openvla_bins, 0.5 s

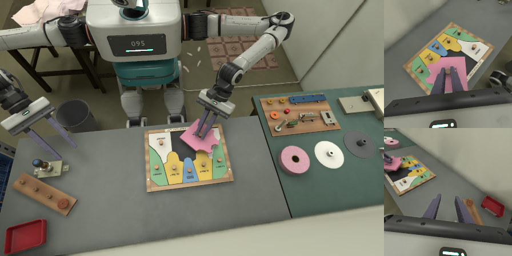R -407 72 664, 53 77 36, -67 64 -37, 44. L 34 24 807, -36 79 50, -83 -51 20, 16. Base. Camera 805, 5 -45 -89

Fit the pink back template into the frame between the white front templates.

128 128 128 128 128 128 89 106 132 125 123 161 195 0 128 128 128
